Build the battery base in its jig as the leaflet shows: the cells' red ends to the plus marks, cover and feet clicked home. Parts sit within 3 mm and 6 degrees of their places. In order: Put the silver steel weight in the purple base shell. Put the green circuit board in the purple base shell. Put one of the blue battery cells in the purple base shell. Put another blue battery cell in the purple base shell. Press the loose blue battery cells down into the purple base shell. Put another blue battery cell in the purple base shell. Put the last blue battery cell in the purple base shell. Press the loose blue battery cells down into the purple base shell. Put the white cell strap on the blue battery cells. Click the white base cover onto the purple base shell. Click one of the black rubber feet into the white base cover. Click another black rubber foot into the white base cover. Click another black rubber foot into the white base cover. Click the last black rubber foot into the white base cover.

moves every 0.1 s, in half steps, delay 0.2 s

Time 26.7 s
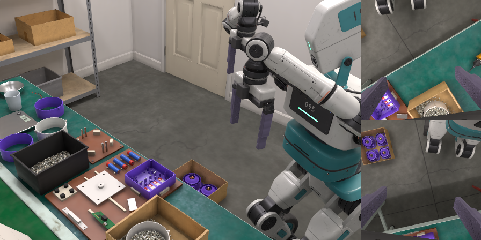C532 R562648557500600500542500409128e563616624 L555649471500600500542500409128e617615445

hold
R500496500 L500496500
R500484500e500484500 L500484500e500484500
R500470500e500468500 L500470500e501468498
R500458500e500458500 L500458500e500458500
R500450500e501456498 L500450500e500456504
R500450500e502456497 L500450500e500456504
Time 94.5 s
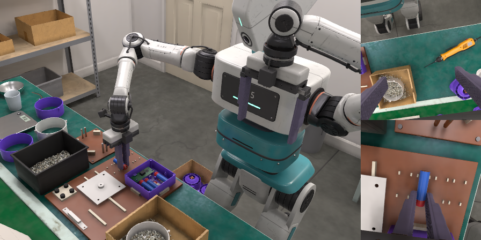C532 R455723521500600500568500573017e463630591 L557619433500600500572500431128e625577414

R503472499
R503446499500494500500
R506446497500464500500
R515458490500430500500
R522470485502410501500
R530482480503402499500
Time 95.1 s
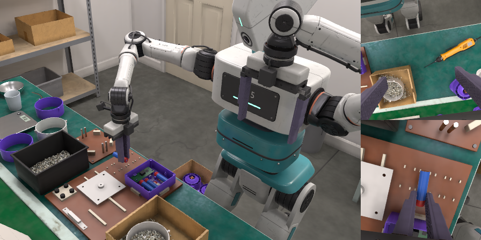C532 R456713520499600499553501585017e464629593 L557619434500600500572500431128e625577414

R533492477501400498500e489488475
R536496477498400499500e490488474
R536496477500402500500e488490473
R536498477500402500500e488492473
R536500477499400497500e488492468
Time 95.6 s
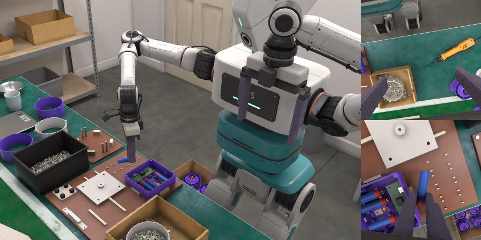C532 R465709514499600500462500593017e461627588 L557619433500600500572500431128e625577414

R537500475499400497500
R537498475500402500500
R536498477500402500500
R536498477500400500500e489490466
R536500477498400499500e492486461
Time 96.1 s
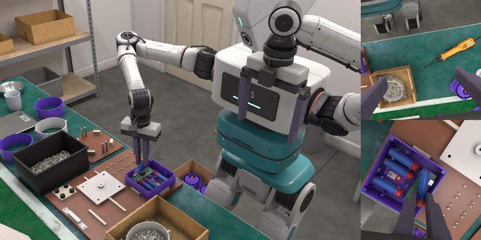C532 R475709507499600500403499523017e458625579 L557619433500600500572500431128e625577414

R535504478500400500500
R531512481501406498500
R519526487501430498500
R508534493498458499500
R504524497498480499500
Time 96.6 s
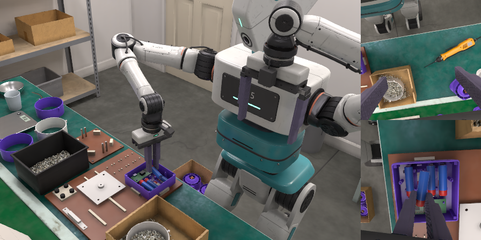C532 R484711502500600500423500437017e455623568 L557619433500600500572500431128e625578414

hold
hold
hold
R499508502
R499516502502500501500
R497516501
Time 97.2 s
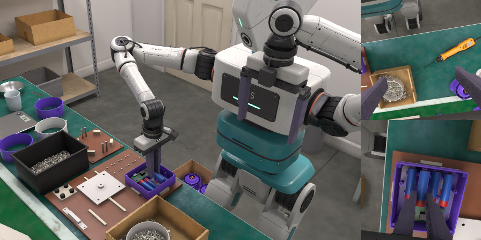C532 R485715501500600500432500427017e454625566 L557619433500600500572500431128e625578414

R498510499
R500506500
hold
hold
hold
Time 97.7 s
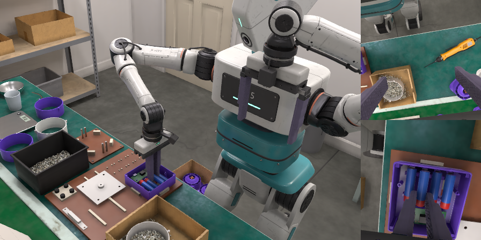C532 R485718501500600500432500427017e454626565 L557619433500600500572500431128e625578414

R500500500500500500514
R500500500500500500506
hold
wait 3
R500494500
R500482500
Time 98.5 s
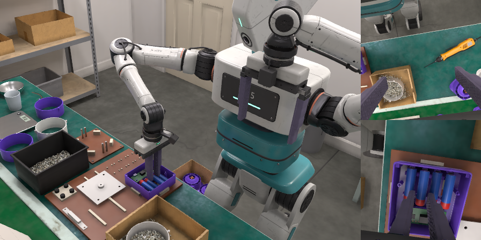C532 R485718501500600500432500427023e454626565 L557619434500600500572500431128e625578414

R499478493500500500519
R498486478e498486478
R497496469
R496504466
R497512473
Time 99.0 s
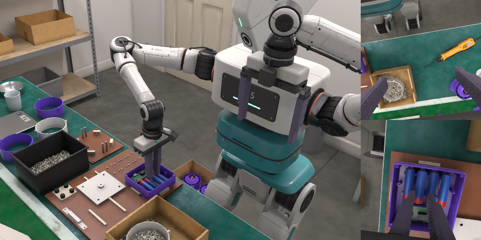C532 R485715500500600500432500427023e454624563 L557619434500600500572500431128e625578414

R500520488
R499522497
R500524500
R502524501
hold
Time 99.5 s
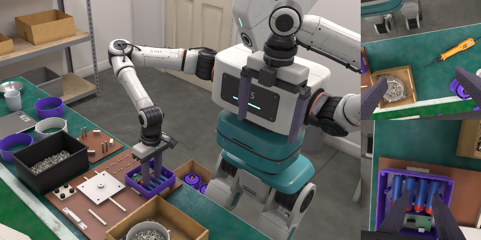C532 R484717494499600500432500427042e453625557 L558619434500600500572500431128e625577414

R503516502
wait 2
R498484499
R488458493500500500482
R454454472
R422472451e501480487
